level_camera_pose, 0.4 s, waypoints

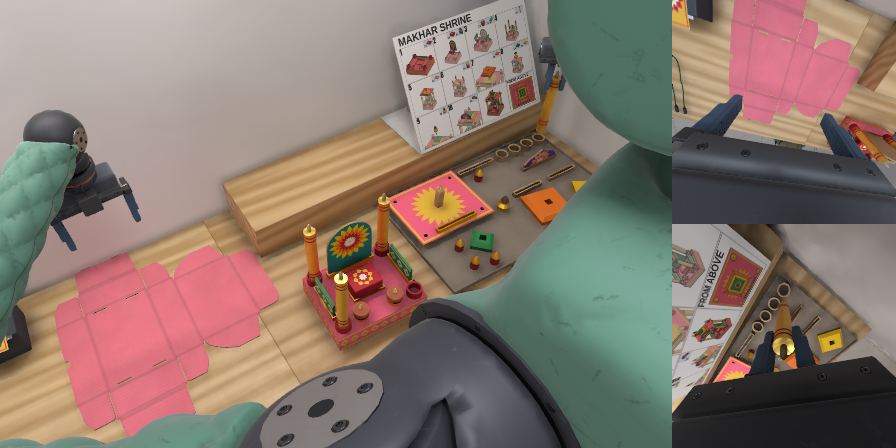R 533 820 1210, 0 100 1, 98 0 -18, 24. L -453 725 662, 0 100 0, 83 0 56, 110. Base. Camera 1043, -3 74 67, 100 4 0
R633705553500600501598500482024 L387681415500600500583500556110 B500500500

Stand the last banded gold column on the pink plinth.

R617702519500600500598500482001
